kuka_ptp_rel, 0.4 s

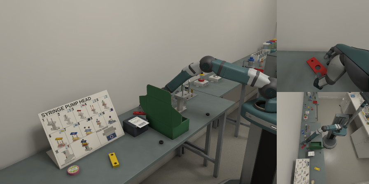R joints 62 68 68 -6 50, 456 -663 24, 57 -9 -81, -17 -99 0, 34, tips 15 13 111, 16 81 112, 6 44 74. Torso joints 638. Base. Camera 1136 545 763, -44 -81 -39, -87 50 -4

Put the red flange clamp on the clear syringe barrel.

PTP_REL {A1 -0.70, A2 3.79, A3 -4.49, A4 0.70, A5 -0.05}
GRIP(34.6)
